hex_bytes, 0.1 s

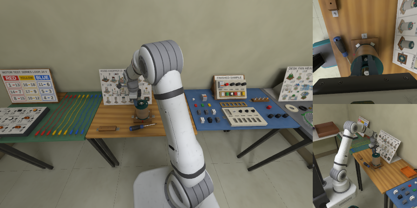R -143 554 559, 0 100 1, -3 -1 100, 14. Base. Camera 710, 0 71 71, 100 0 0

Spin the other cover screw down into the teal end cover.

815846802800800800E23800800800
